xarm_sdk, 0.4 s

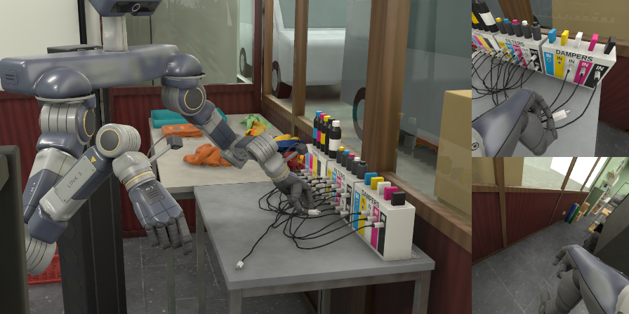R 447 -269 234, 11 23 -97, 91 -43 0, 36, tips 15 12 111, 15 82 113, 7 44 74, -10 40 66, -21 39 60. L 453 290 109, 47 -22 -86, -3 -97 23, 0, tips 17 -38 106, 19 -52 107, 7 -45 63, -10 -43 56, -22 -42 51. Base. Camera 1071 -1014 692, -53 80 -28, 83 55 0
right.set_servo_cartesian([447.1, -269.0, 234.1, 180.0, -15.1, 64.9])
right.set_gripper_position(318)
right.move_thumb(15.1, 11.7, 111.5)
right.move_index(14.7, 81.7, 112.9)
right.move_middle(6.5, 43.5, 74.3)
right.move_ring(-9.7, 40.0, 66.4)
right.move_little(-20.9, 39.4, 59.8)
left.set_servo_cartesian([452.5, 290.5, 109.1, 164.7, -27.4, 5.2])
left.set_gripper_position(0)
left.move_thumb(17.5, -37.5, 105.8)
left.move_index(19.2, -51.9, 107.3)
left.move_middle(6.6, -44.9, 62.7)
left.move_ring(-10.4, -42.5, 55.9)
left.move_little(-21.9, -41.7, 50.8)
base.move(0.0, 0.0, 0.0)

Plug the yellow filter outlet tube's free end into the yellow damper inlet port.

right.set_servo_cartesian([447.0, -269.0, 233.9, 180.0, -15.0, 64.9])
right.set_gripper_position(319)
right.move_thumb(15.1, 12.0, 111.5)
right.move_index(14.6, 81.9, 113.0)
right.move_middle(6.4, 43.4, 73.7)
right.move_little(-21.2, 39.4, 59.5)
left.set_servo_cartesian([476.9, 360.9, 111.2, 155.7, -24.2, 36.3])
left.move_thumb(19.4, -51.6, 97.9)
left.move_index(22.3, -38.9, 99.4)
left.move_middle(6.6, -45.9, 60.6)
left.move_ring(-10.4, -43.6, 53.8)
left.move_little(-21.9, -42.7, 49.8)
